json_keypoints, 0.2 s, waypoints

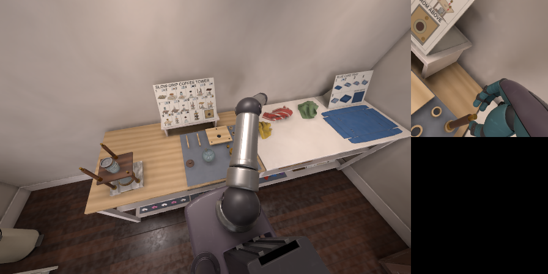R 668 -383 179, 0 0 -100, 99 13 0, 25, tips 15 28 124, 24 67 125, 6 67 125, -10 40 65, -21 39 59. Base. Camera 13 128 920, 57 -19 -80, -32 -95 0
{"arm": {"points": [667.3, -382.9, 298.9, 645.4, -386.0, 178.8, 689.6, -380.0, 178.9], "thumb": [15.2, 27.7, 124.2], "index": [23.7, 67.2, 125.3], "middle": [6.5, 67.5, 125.2], "ring": [-9.7, 39.9, 65.5], "little": [-21.1, 39.2, 59.3]}, "base": [0.0, 0.0, 0.000]}

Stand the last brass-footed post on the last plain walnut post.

{"arm": {"points": [667.3, -383.4, 263.8, 645.8, -386.4, 143.7, 689.6, -380.5, 143.9], "thumb": [15.1, 27.6, 124.7], "index": [23.7, 66.2, 125.3], "middle": [6.5, 66.5, 125.2], "ring": [-10.5, 39.9, 65.9], "little": [-20.9, 39.2, 59.3]}, "base": [-0.1, 0.2, 0.000]}
